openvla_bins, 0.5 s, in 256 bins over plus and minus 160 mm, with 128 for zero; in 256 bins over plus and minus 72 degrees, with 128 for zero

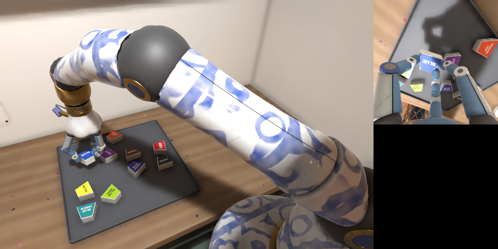R -271 79 711, -3 77 63, 82 -34 45, 27, tips 0 -43 148, 11 6 149, -8 4 148. Base. Camera 1385, 3 -78 -63

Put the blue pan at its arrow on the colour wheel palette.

214 105 159 129 85 93 23 128 128 128 128 128 128 128 128 128 128 128 128
